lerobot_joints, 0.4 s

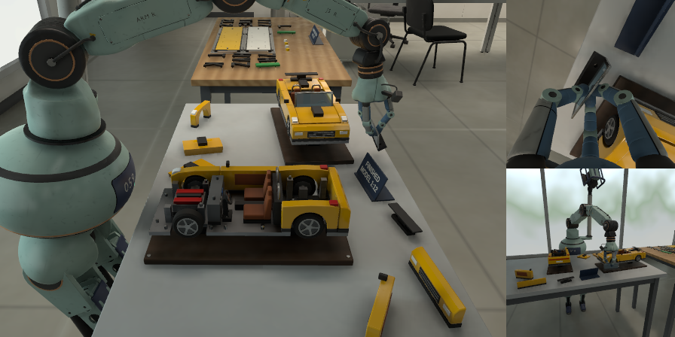R joints -15 60 50 -5 55 -161, 689 175 86, 17 -1 -99, -99 3 -17, 0, tips 0 -11 145, 6 3 146, -5 2 146. Torso joints 303. Base. Camera 392 -854 550, -1 87 -49, 100 2 0
{"j1.pos": -15.0, "j2.pos": 60.4, "j3.pos": 49.5, "j4.pos": -5.2, "j5.pos": 55.3, "j6.pos": -160.6, "grip.pos": 0, "thumb_x.pos": 0.0, "thumb_y.pos": -11.3, "thumb_z.pos": 145.5, "index_x.pos": 6.5, "index_y.pos": 2.7, "index_z.pos": 145.8, "middle_x.pos": -5.1, "middle_y.pos": 2.3, "middle_z.pos": 146.0, "t1.pos": 303.4, "forward.pos": 0.0, "left.pos": 0.0, "turn_left.pos": 0.0}

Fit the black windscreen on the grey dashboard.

{"j1.pos": -14.4, "j2.pos": 55.7, "j3.pos": 50.2, "j4.pos": -4.3, "j5.pos": 61.2, "j6.pos": -145.6, "grip.pos": 0, "thumb_x.pos": 0.0, "thumb_y.pos": -5.4, "thumb_z.pos": 142.7, "index_x.pos": -3.8, "index_y.pos": -2.6, "index_z.pos": 139.8, "middle_x.pos": 6.1, "middle_y.pos": -3.3, "middle_z.pos": 138.9, "t1.pos": 303.3, "forward.pos": -0.1, "left.pos": 0.1, "turn_left.pos": 0.0}
